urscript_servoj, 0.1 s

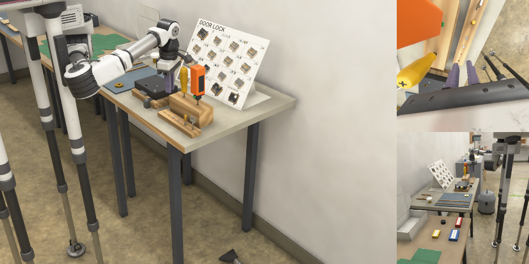R joints 117 90 -74 129 -79 103 70, 453 -293 1022, -1 1 -100, -84 -54 0, 18. Torso joints 673. Base. Camera -352 -1497 1691, 53 68 -51, 79 -62 0
servoj([2.0475, 1.5648, -1.2943, 2.2432, -1.3870, 1.7929, 1.2192])
rq_move(212)
set_torso([0.673])
set_base([0.000, 0.000, 0.0000])

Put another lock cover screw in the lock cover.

servoj([2.0459, 1.4601, -1.3665, 2.2239, -1.5295, 1.8054, 1.2007])
set_torso([0.675])
set_base([0.000, 0.000, -0.0002])
